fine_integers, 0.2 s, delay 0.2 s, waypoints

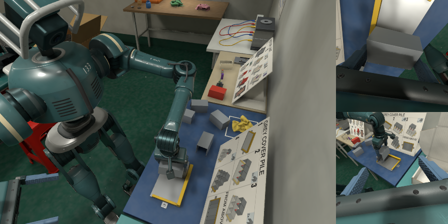R 328 -252 335, 49 80 -35, 86 -52 1, 110. L 437 102 128, -9 20 -97, -91 -41 0, 94. Base. Camera 700 -232 826, -45 56 -70, 80 60 -4
32781,-25204,33487,-19142,-10924,-13446,11000,43711,10211,12784,-25265,16281,2880,9445,0,0,0

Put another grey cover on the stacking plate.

32763,-25204,33582,-19134,-10929,-13450,11000,44389,8970,12584,-23974,17933,2733,8600,24,-33,-7
